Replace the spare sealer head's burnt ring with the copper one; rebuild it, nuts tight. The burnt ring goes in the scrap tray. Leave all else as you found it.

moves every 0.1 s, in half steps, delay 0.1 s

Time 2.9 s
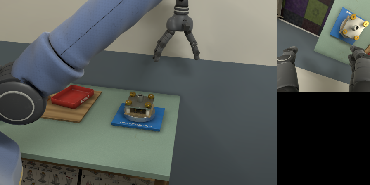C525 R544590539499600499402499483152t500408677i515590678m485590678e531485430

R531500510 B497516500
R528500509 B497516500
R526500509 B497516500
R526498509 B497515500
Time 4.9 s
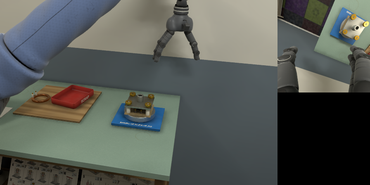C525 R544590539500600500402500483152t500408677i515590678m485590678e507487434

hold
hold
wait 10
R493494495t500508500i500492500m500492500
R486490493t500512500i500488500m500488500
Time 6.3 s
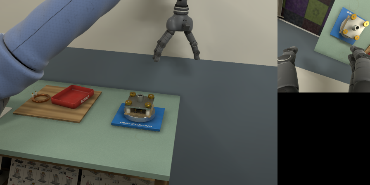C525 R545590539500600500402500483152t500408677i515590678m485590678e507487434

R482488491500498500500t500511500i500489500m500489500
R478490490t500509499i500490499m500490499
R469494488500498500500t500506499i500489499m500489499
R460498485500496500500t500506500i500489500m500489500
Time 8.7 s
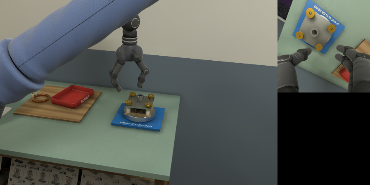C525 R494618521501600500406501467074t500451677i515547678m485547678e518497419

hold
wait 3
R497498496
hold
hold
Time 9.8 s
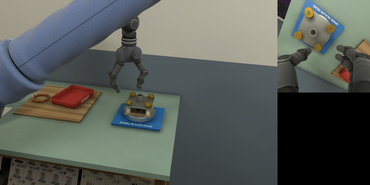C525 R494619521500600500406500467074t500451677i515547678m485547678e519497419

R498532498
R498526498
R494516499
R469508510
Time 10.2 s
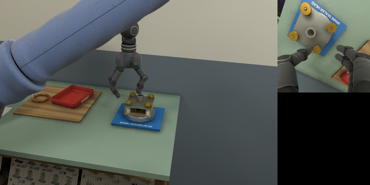C525 R494625521500600500406500467074t500451677i515547678m485547678e521501421

R447502519
R442500507
R453500487500500502500t500506500
R475500466t500506500
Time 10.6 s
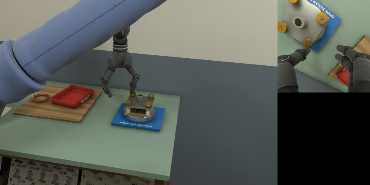C525 R484626523501600500406501467078t500447677i515547678m485547678e520501427

R497502454t500506500
R522502449
R539500458t500498500
R545500481t500495500e502496469
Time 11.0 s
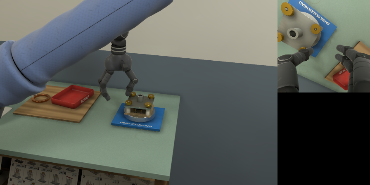C525 R485626515500600501406500466066t500458676i515547678m485547678e522502420

R542500504t500492501
R522500530t500491501
R501500545t500491501
R477500549t500495500
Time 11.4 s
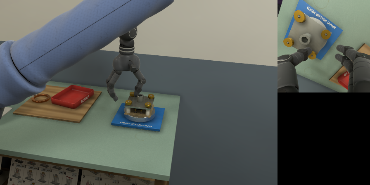C525 R492626517500600500405500468076t500449677i515547678m485547678e522502417

R457502539
R450500516t500506500
R457500490t500509500
R475500466t500510500
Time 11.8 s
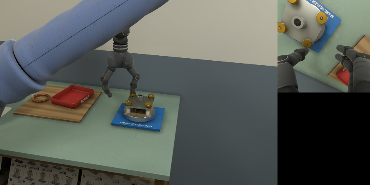C525 R484626523500600500406500467081t500444677i515547678m485547678e520502427

R497500452t500509500
R522502447t500505500
R540500457
R545500481t500496500
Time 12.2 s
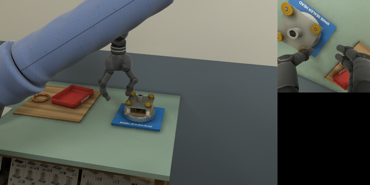C525 R485626515500600501406500466067t500458676i515547678m485547678e522502420

R540500504t500493501
R522500530t500492501
R503500544t500491501
R475500550t500494500e490498553
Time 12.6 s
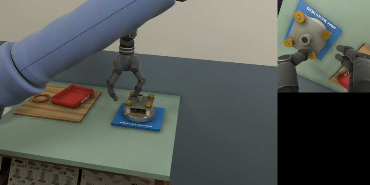C525 R492625516500600500405500468075t500450677i515547678m485547678e523503417

R455502542
R451500518t500506500
R457500490t500509500
R475500466t500510500
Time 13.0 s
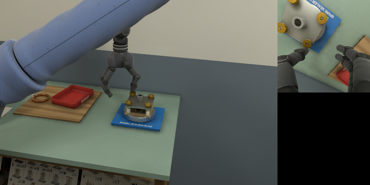C525 R484626523500600500406500467082t500443677i515547678m485547678e521502427

R495500452t500510500
R522502447t500505500
R540500457
R545500481t500496500
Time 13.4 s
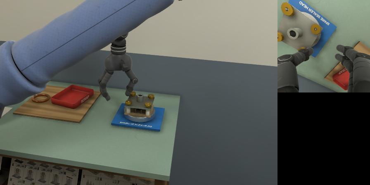C525 R485626515500600501406500466067t500458676i515547678m485547678e522503420

R540500506t500493500
R522500530t500492501
R501500545t500491501
R475500550t500494501
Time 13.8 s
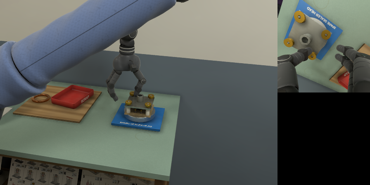C525 R492626516500600500405500468075t500450677i515547678m485547678e523503417

R455502542t500501500
R450500516t500506500
R455500491t500509500
R475498466t500510500
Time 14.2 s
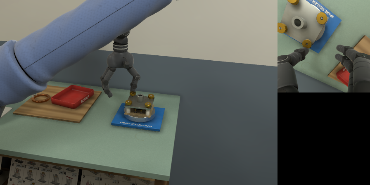C525 R484626523500600500406500467082t500443677i515547678m485547678e521503427

R497500452t500510499
R522500445e508498447
R539498458
R545500481t500496501
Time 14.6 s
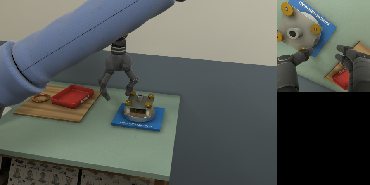C525 R485625515500600501406500466067t500458676i515547678m485547678e523504419

R542500506t500493501
R522500530t500492501
R505500544t500492501
R503500538t500495500
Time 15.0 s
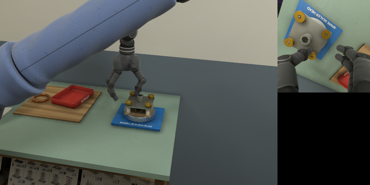C525 R492625517500600500405500468075t500450677i515547678m485547678e523504417

R512500518
R511500504t500501500
Rt500502500
Rt500503500
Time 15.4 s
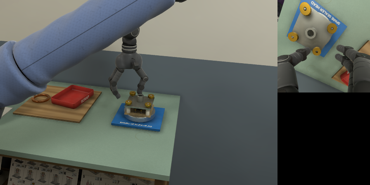C525 R494625521500600500406500467076t500449677i515547678m485547678e523504421

hold
R500500500
R509498502
R515498505t500504496i500496495m500496495
R517498505t500509490i500488484m500488484
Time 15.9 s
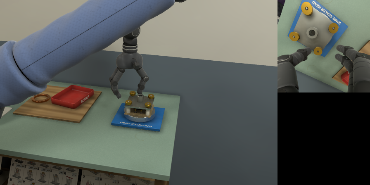C525 R495625521500600500406500467074t500451676i515547678m485547678e523504421

R517500505t500512484i500488483m500488483
R513502504t500511487i500489489m500489489
R509506502t500508492i500490496m500490496
R504512501i500490499m500490499
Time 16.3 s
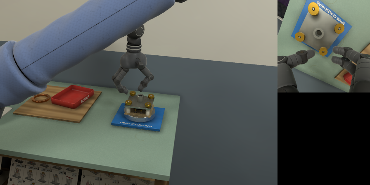C525 R499626523500600500406500467044t500465660i515532661m485532661e523504421

R502516500t500503499i500494499m500494499
R500516498t500504500i500495500m500495500
R498514498t500506500
R498510498t500503500i500500499m500500499
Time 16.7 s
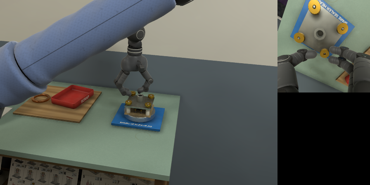C525 R499629523500600500406500467030t500471658i515523660m485523660e524506422

R498506498t500505499i500498499m500498499
Rt500506500i500495500m500495500
R500502498t500504501i500496501m500496501
Rt500504501i500496501m500496501
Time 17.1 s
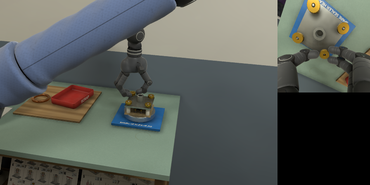C525 R499630523500600500406500467020t500477658i515520660m485520660e524507423

Rt500500499i500499499m500499499
Rt500504496i500496497m500496497
Rt500509495i500492496m500493496
Rt500510495i500492496m500492496
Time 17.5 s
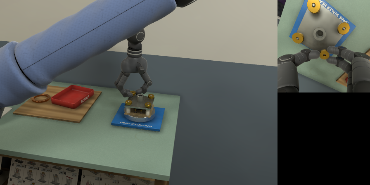C525 R499630523500600500406500467016t500479657i515518659m485518659e524507423

R498498498500498500500t500510496i500492497m500491497
R498498498500486500500i500492497m500491497
R498498498500474500500
R498498498500458498500i500492497m500491496
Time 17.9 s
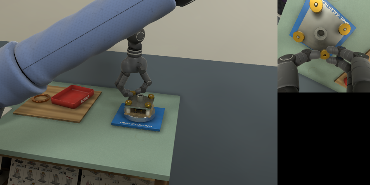C525 R499630523500600500408500460013t500481657i515516659m485517659e524507423

R498496498502448498500
R498494498502458500500
R498494498500474500500
R500498498500488500500t500508496i500493497m500492496
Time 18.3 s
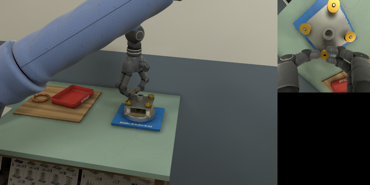C525 R499629523500600500425500434013t500481657i515516659m485517659e522503423

R500500498500496500500
Rt500508497m500492497
hold
R498498498t500507497
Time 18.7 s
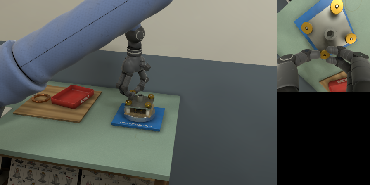C525 R499629523500600500427500431013t500480658i515516659m485517660e522503423

R498490498i500494497m500493496
R498482498
R498474498t500507497m500493497
R498472498i500495498m500494497
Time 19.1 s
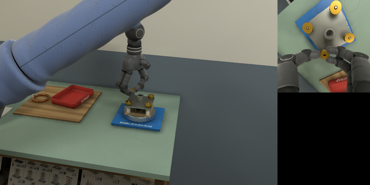C525 R499627523500600500427500431014t500480658i515516659m485517660e521502423

R493480504
R484494509e493494514
R468504523498498502500e492498532
R452510534498496502500
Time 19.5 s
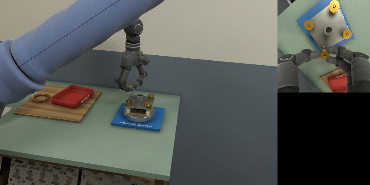C525 R497624525500600500427500431014t500480658i515516660m485517660e519500423

R441524542
R436536545500496500500e504534573
R436550545500496502500
R443564542500496502500
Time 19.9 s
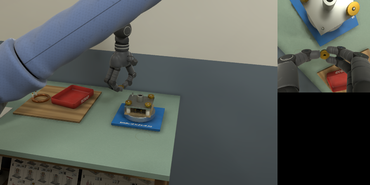C525 R484630535500600499430499429014t500480658i515516660m485517660e518502437

R452570534500498502500
R464566523500498502500
R478560514
R489548506
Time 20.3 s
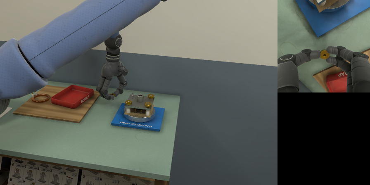C525 R475644541499600497431497428014t500480658i515516660m485517660e516508453

R498534498502500502500
R499522496
R500512498
hold
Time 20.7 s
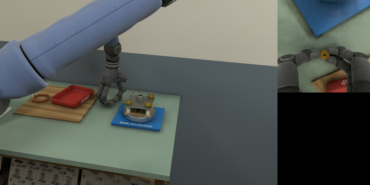C525 R474651542498600498431497428014t500480658i515516660m485517660e516512457

R500500498
hold
hold
R498500498t500504498i500497498m500496498
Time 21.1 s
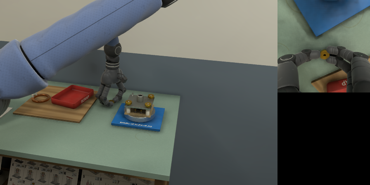C525 R474652542498600498431497428014t500480658i515517660m485517660e517513457

Rt500501500i500499500m500499500
Rt500499500i500501500m500501500
Rt500497500i500502500m500502500
Rt500496500i500504500m500504500
Rt500495500i500506500m500506500
Rt500495500i500506500
Rt500496501i500503500
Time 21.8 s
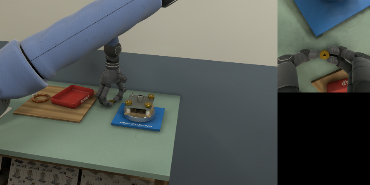C525 R474652542498600498431497428023t500476658i515521660m485521660e517513457

Rm500501500
hold
R500496498
R500484498
R500464498t500501500
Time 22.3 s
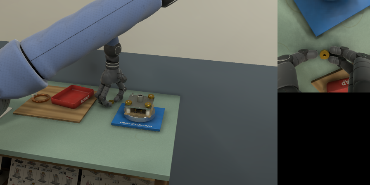C525 R474651542498600498431497428029t500472658i515524660m485524660e517512456

R498438498t500502500
R501420494t500495500i500507500m500507500
R511414484t500489504i500515507m500515507
R520418469500498500500t500485512i500521517m500521517
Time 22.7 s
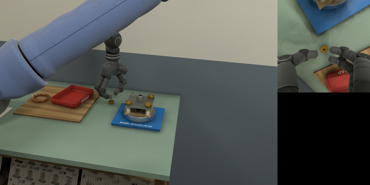C525 R475639542498600498431498428030t500472659i515525660m485526660e516507451

R532424455t500483517e495454432
R540432445500498498500i500509509m500509509e493452424
R546442436
R551458431500498498500
